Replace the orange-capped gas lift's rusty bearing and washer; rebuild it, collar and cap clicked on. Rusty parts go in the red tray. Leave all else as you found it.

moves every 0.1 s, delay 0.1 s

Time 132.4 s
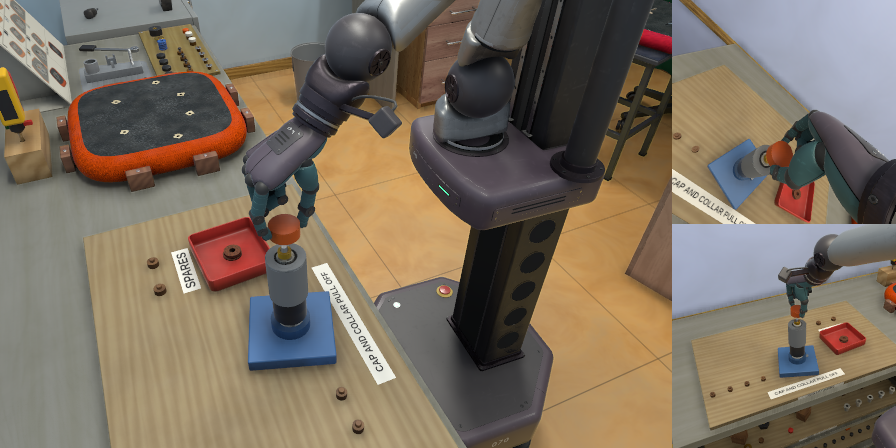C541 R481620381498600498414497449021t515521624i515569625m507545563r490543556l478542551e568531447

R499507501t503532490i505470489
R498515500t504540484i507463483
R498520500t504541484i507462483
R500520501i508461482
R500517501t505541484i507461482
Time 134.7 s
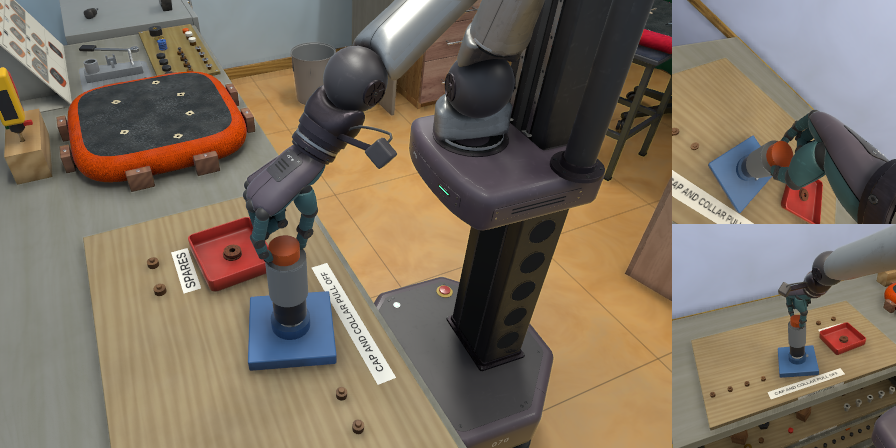C541 R480629380498600498414497449021t514521624i516569625m507545563r490543556l478542551e566533440

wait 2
R501498501t504532490i504470488
Rt501511498i501489498
R501499501t500499500i499501500
Rt499497500i498503500
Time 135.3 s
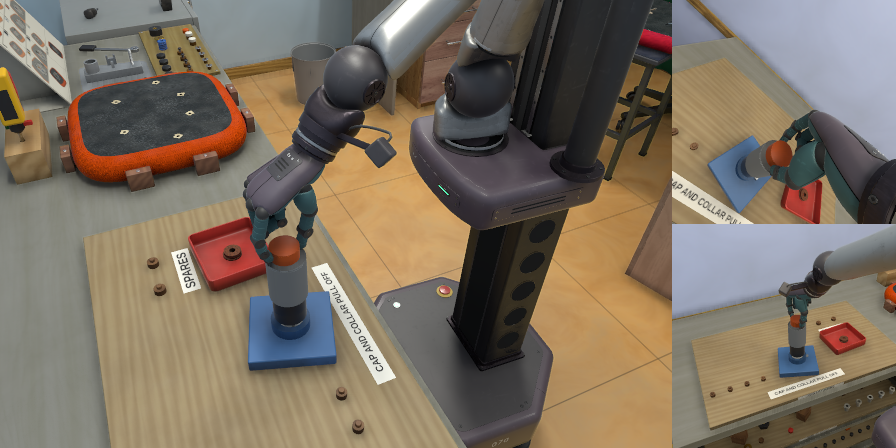C541 R480629380498600498414497449023t514520625i516570626m507545563r490543556l478542551e566532441

Rt500495500i499504500
Rt501489499i500512499m500499505r500498504l500498504
Rt501493500m500498507r500499504l500499503
Rt501497500i500506500m500499509r500498507l501498506
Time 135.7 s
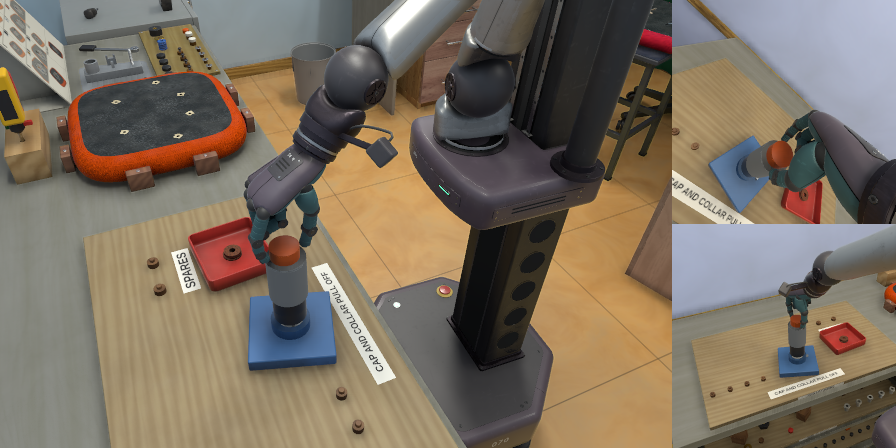C541 R480629380498600498414497449036t514511624i516581625m507543567r490542559l478540553e566532441

Rr500500504
Rt501502500m500501504r500500504l500500503
Rr500500502l500500502
Rm500500502r500500502l500500502
R500495501
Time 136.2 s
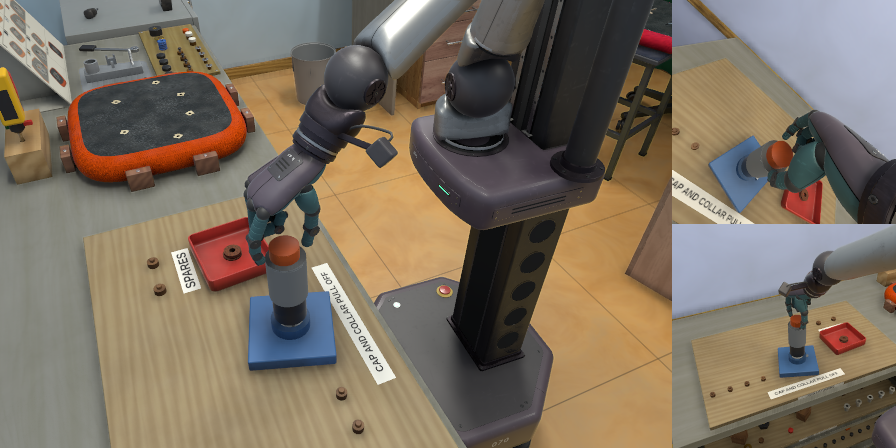C541 R480629380498600498414497449035t515512624i516581626m507544574r490541565l478539559e566532441

R500487501r500499501
R501476501r500499501
R502464502
R507457505
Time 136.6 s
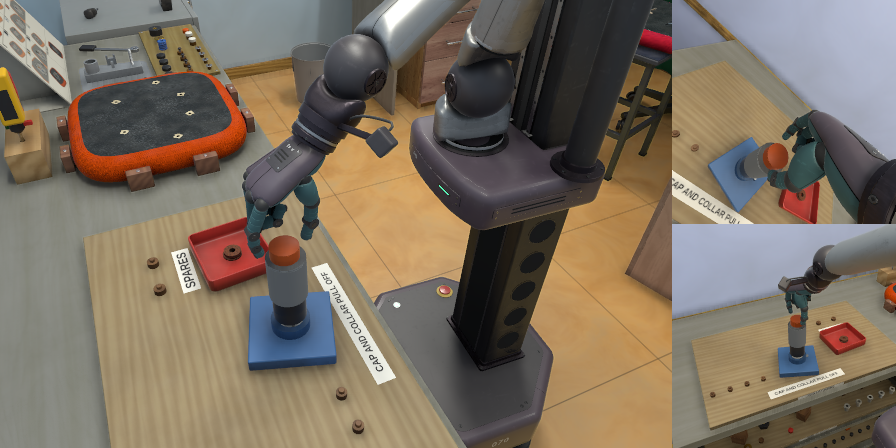C541 R480623380498600498414497449035t515512624i516581626m507543574r490540566l478539559e568531444

R513453509
R517459511e500490549
R517469512e486491554
R512482509e479494546
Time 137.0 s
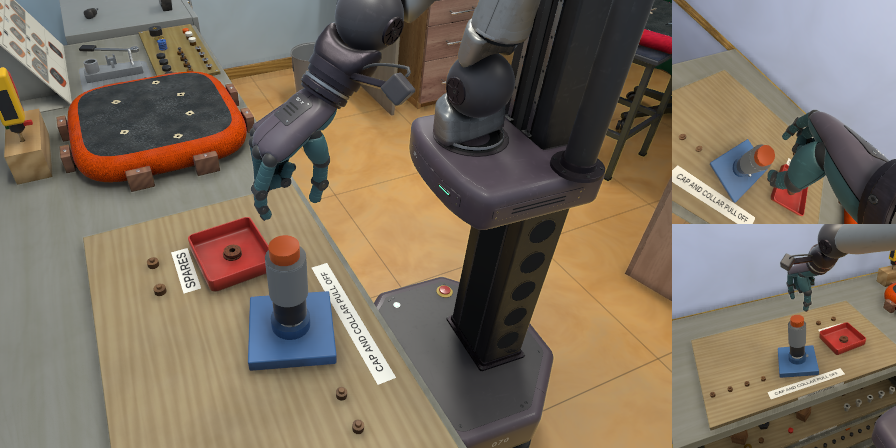C541 R485608383498600498414497449035t515512624i516581626m507543574r490540566l478540559e568528459

R507492506e483497528
R503497503e492499511
Re498500503
hold
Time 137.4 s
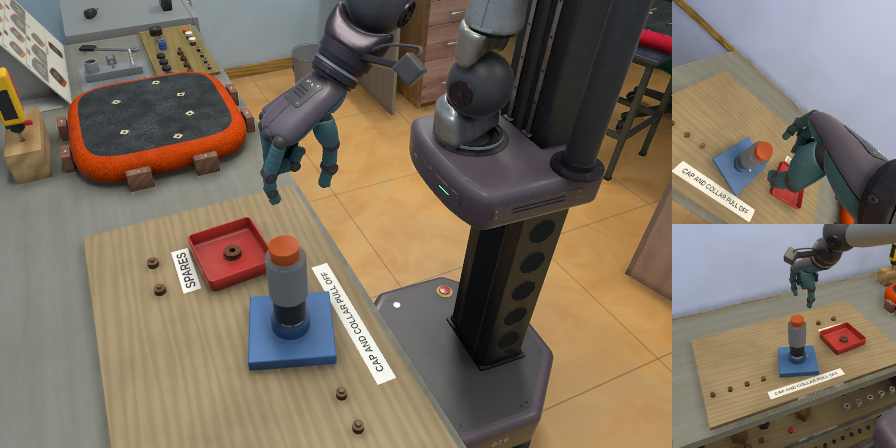C541 R486606384498600498414497449035t515512624i516581626m507543574r490540566l478540559e564527466

hold
hold
hold
hold
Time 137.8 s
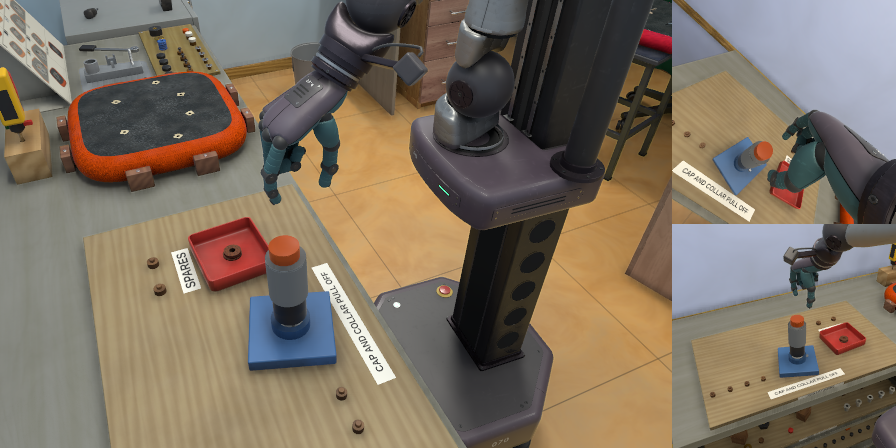C541 R486606384498600498414497449035t515512624i516581626m507543574r490540566l478540559e564527466

hold
hold
hold
hold
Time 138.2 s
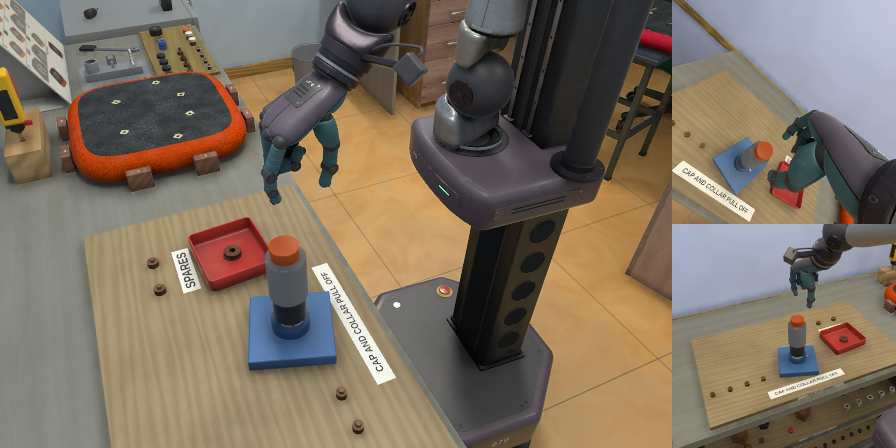C541 R486606384498600498414497449035t515512624i516581626m507543574r490540566l478540559e564527466

done
